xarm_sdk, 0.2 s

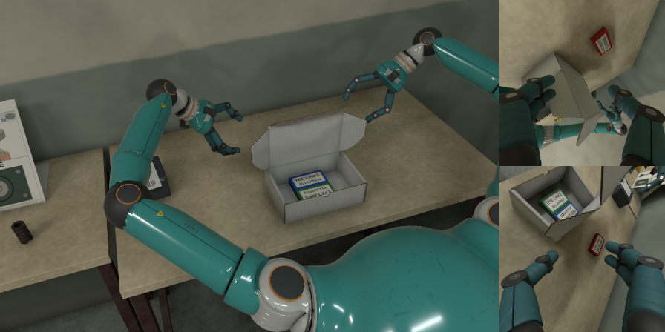R 575 -171 197, 4 73 -68, 61 52 59, 70, tips 0 -44 145, 12 42 146, -12 43 147. L 591 181 185, 5 -71 -70, 79 -40 47, 80, tips 0 49 145, 12 -48 147, -12 -48 147. Base. Camera -298 365 837, 74 -18 -65, -28 -96 -6
right.set_servo_cartesian([574.8, -171.0, 196.7, 139.0, -24.9, 150.7])
right.set_gripper_position(470)
right.move_thumb(0.0, -44.3, 145.4)
right.move_index(11.5, 42.2, 146.3)
right.move_middle(-11.5, 42.8, 146.7)
left.set_servo_cartesian([590.9, 181.5, 185.0, 146.4, 32.4, 43.3])
left.set_gripper_position(536)
left.move_thumb(0.0, 48.9, 145.3)
left.move_index(11.5, -47.5, 146.7)
left.move_middle(-11.5, -48.1, 146.6)
base.move(0.0, 0.0, 0.0)

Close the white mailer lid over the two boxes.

right.set_servo_cartesian([580.8, -165.1, 189.0, 140.6, -29.2, 149.5])
right.set_gripper_position(472)
right.move_thumb(0.0, -44.0, 145.4)
right.move_index(11.5, 41.8, 146.4)
right.move_middle(-11.5, 43.2, 146.7)
left.set_servo_cartesian([598.4, 176.5, 175.9, 149.5, 37.4, 46.8])
left.set_gripper_position(540)
left.move_thumb(0.0, 49.4, 145.7)
left.move_index(11.5, -47.9, 146.7)
left.move_middle(-11.5, -48.2, 146.5)
base.move(-0.1, 0.0, 0.0)
